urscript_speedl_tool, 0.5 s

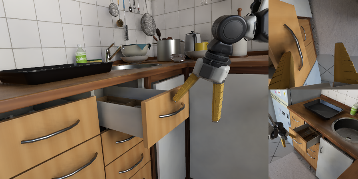R 183 195 558, -28 93 22, 73 36 -59, 111. Camera 950, -1 20 98, 100 7 0

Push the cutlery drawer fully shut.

speedl(in_tool([0.000, -0.193, 0.111, 0.48, 0.00, 0.00]), a=5)
rq_move(0)
